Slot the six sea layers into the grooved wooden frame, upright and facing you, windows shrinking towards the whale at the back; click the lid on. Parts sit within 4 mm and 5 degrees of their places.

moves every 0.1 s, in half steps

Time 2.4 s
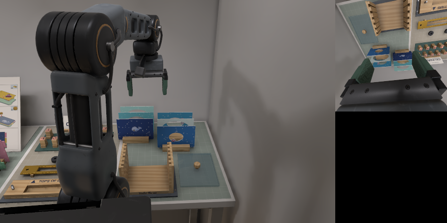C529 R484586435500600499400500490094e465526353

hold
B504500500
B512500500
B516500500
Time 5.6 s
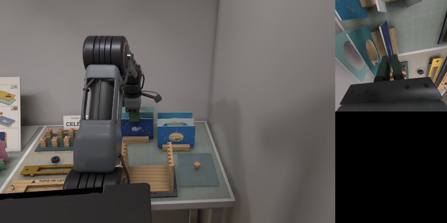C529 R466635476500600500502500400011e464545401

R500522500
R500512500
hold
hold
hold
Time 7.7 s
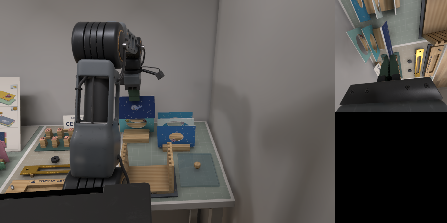C529 R469608467500600500504500400001e464535387

R528492419
R535498396500498500500
R540500380
R542500376498498499500
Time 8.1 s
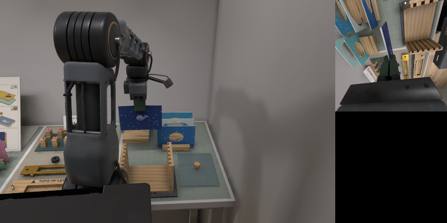C529 R476607447500600501505501400001e465528367

R537500389
R528500417
R518500450
R507500481
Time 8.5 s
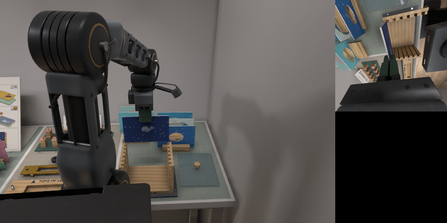C529 R482607428500600500505500400001e463526351

hold
hold
hold
R500504500
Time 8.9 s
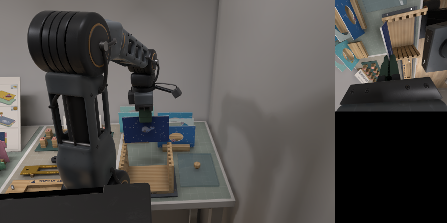C529 R482607428500600500505500400001e463526351

R500512500498498499500
R500520500
R502530501500500500500
R502546501
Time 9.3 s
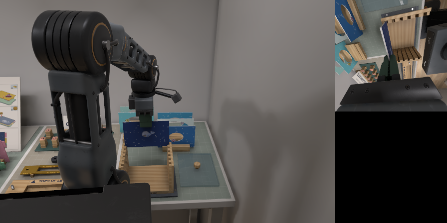C529 R482613428501600499506499400002e464526353

R500562500
R500574500
R500578500
R500568500
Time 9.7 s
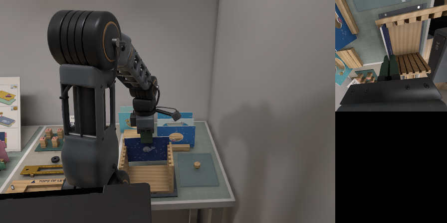C529 R482629428500600499506499400001e466527362

R500552500
R500532500
R502514501
R500504500
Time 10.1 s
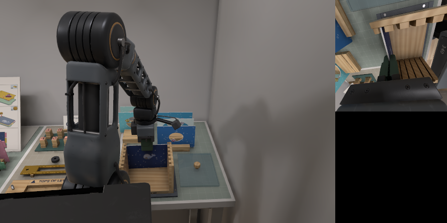C529 R482635428501600499506499400001e467528367

hold
R500500500
hold
R500500500500500500510
R500500500500500500509
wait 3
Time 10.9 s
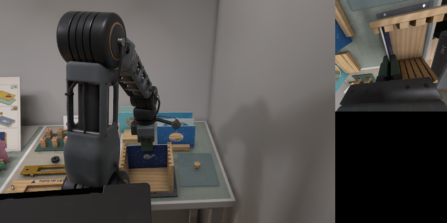C529 R482635428500600499506499400009e467528367

hold
R500496500
R500468500
R500438500
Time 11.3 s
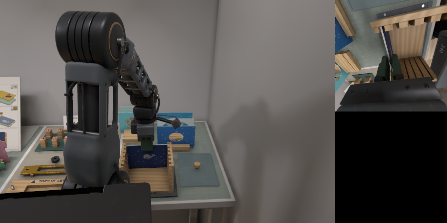C529 R482632428500600499506499400010e466528365

R502424501
R507428508
R525452533500502500500
R545478558
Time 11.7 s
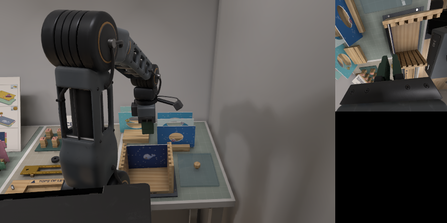C529 R485618431501600500505500400010e465527359

R563494583500502500500
R574498599500504500500
R578500604500504500500
R574504599
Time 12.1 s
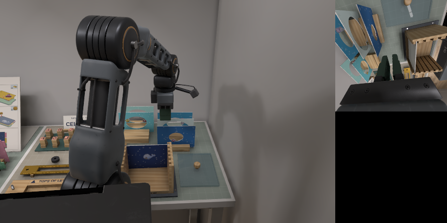C529 R500617451500600499503499400010e473532378

R555516572503502499500
R534530545
R516544521
R503552506
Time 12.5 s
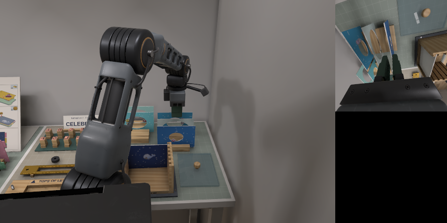C529 R508623462500600500502500400010e479539390

R500534500
hold
R500500500
hold
R499502502
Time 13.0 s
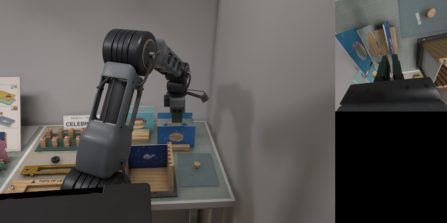C529 R508627462500600500502500400010e480540391

R498512499
R498526499
R498536499
R498540499
